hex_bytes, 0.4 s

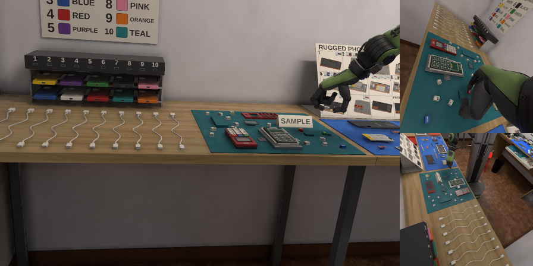R 407 267 1099, 3 100 6, -91 0 41, 12, tips 17 28 106, 17 66 108, 6 44 74, -10 40 66. Base. Camera 355, 2 31 95, 100 -7 0

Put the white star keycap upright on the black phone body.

800800800800800800DE58008008008008008008008008008008008007898007FB
